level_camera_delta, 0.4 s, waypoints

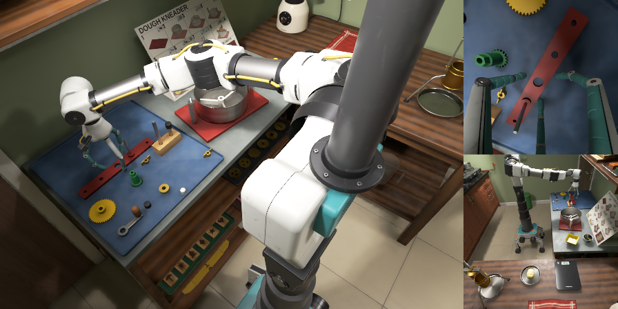R -429 819 642, 4 100 -4, -77 5 63, 72, tips 0 -43 199, 36 21 200, -36 21 199. Base. Camera 1677, -4 78 63, 100 5 0

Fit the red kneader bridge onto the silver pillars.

R500503500500500500498t500508501i500500500m500500500 B500500500
